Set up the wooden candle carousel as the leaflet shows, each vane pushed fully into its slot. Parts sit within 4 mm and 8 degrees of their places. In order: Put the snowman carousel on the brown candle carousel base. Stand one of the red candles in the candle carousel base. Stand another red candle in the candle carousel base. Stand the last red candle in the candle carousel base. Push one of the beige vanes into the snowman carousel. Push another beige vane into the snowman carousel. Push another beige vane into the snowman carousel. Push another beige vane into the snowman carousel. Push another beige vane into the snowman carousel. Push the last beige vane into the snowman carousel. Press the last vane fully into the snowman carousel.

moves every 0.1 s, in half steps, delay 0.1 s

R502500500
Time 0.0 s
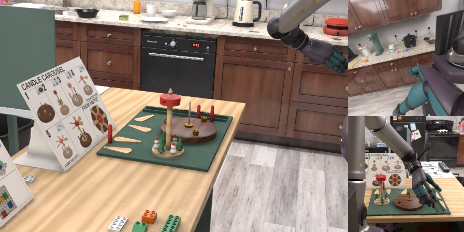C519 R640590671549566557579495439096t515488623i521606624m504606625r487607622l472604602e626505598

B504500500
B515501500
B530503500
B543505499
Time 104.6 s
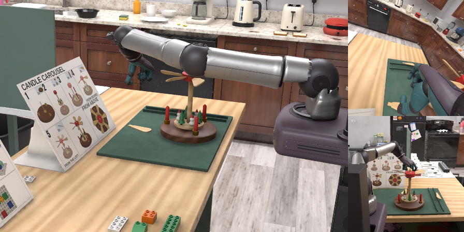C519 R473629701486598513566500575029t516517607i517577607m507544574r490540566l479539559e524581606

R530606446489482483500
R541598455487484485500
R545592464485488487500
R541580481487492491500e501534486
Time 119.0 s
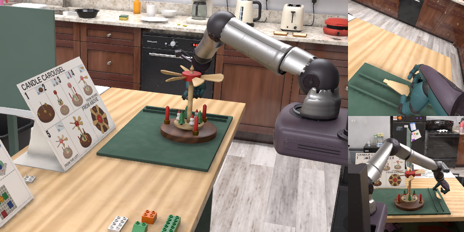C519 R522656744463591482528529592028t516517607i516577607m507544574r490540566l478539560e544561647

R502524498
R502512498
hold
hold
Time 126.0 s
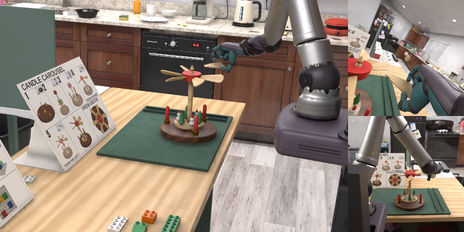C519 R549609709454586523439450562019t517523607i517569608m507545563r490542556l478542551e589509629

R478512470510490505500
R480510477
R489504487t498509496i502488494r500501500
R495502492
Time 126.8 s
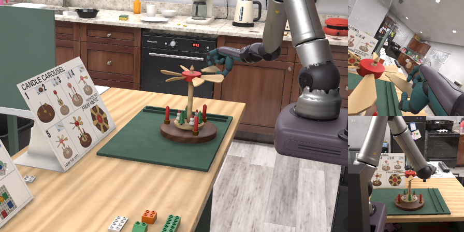C519 R544611704450582526437445555019t516523606i517569608m507545563r490543556l478542551e587510632

R500498496508504493500
R498498494511506491500
R498500494515508487500
R498502496515508487500
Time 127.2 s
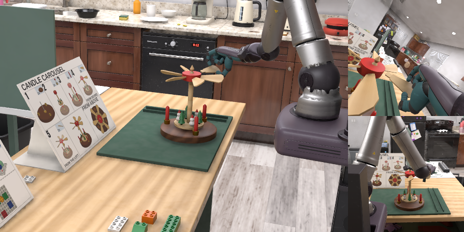C519 R544611704453583531437445554019t516523606i517569608m507545563r490543556l478542551e587510630

R498502496513508489500
R500500496510506493500
R500498498506504496500
R500498498
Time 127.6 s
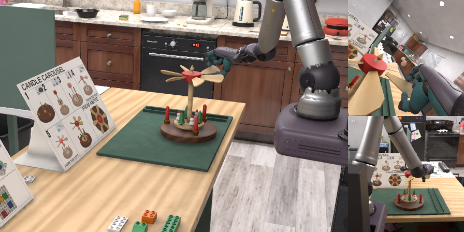C519 R544611704460583539436445553019t516523606i517569608m507545563r490543556l478542551e586509627

hold
hold
R500498498502500500500
R498498496504500502500
R498500494
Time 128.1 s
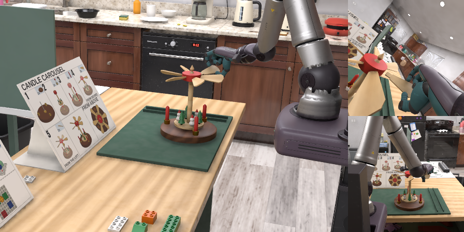C519 R543611704461583539435445553019t516523606i517569608m507545563r490543556l478542551e585509626

R495500492
R495500492
R495500492
R495500492
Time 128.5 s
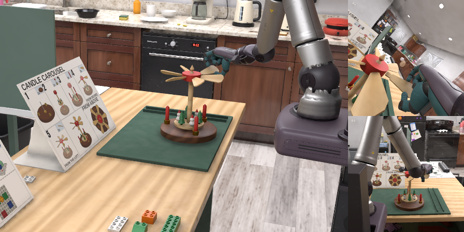C519 R542611703460582541436443552019t516523606i517569608m507545563r490543556l478542551e585509626

Rt500509497
R498500496
hold
hold
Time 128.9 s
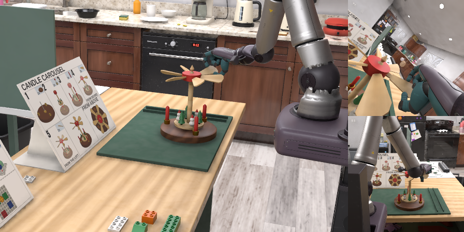C519 R541611702460582541436443552019t516523607i517569608m507545563r490543556l478542551e585509625

R502498498
hold
hold
R500500498
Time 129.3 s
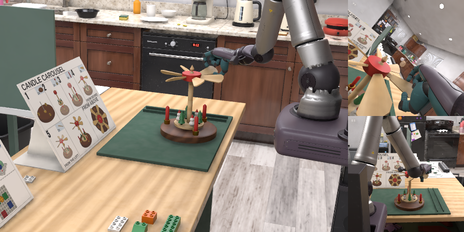C519 R541611702460582541436443552019t516523607i517569608m507545563r490543556l478542551e585509625

R498500496
R495500492
R493500490
R491500491
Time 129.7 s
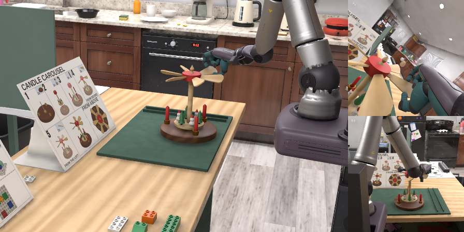C519 R541612701460582541436444552019t516523607i517569608m507545563r490543556l478542551e584509625

R491500491
R492500497500494500500
R492498503500488500500
R491498511500478500500
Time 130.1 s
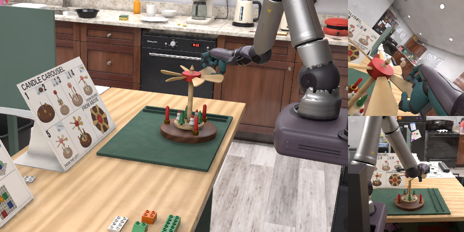C519 R539612700460582540435444551019t516523607i517569608m507545563r490543556l478542551e584509625

R485498517500468500500
R481500519500462500500
R477500518500460500500
R477500516500458500500
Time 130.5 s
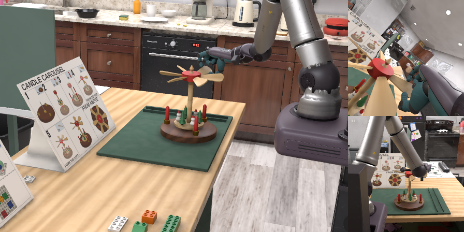C519 R536612702454582533427444539019t516523607i517569608m507545563r490543556l478542551e584511630

R477498514500458500500
R477498512500460500500
R477498508498464502500
R482500505498470502500
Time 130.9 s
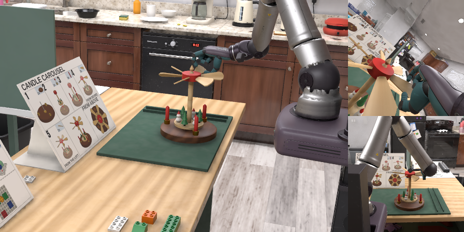C519 R531612705448583521420444520019t516523607i517569608m507545563r490543556l478542551e582515638

R488500503500478500500
R494498500500488500500
R498498498
hold
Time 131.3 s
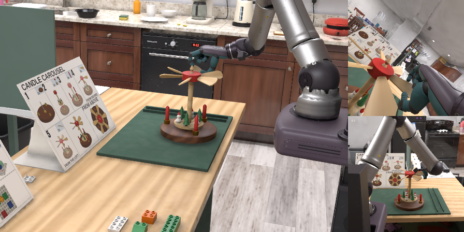C519 R528612706445583512418444508019t516523607i517569608m507545563r490543556l478542551e581519643

hold
R500498498500498500500
R500498500500496500500
R498498500500494500500
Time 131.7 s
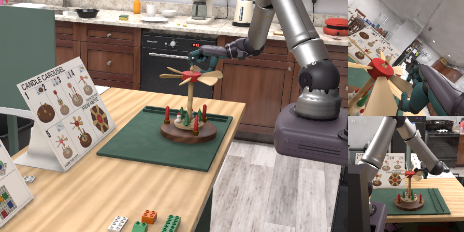C519 R528612706445582512418444507019t516523607i517569608m507545563r490543556l478542551e581519643

hold
hold
R502498498500498500500
hold
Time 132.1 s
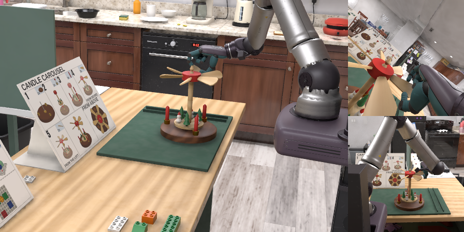C519 R527612706445583510417444506019t516523607i517569608m507545563r490543556l478542551e581520644

hold
hold
Rt500504499i501494497
Rt499500500i500499500
Rt500498500i500502500
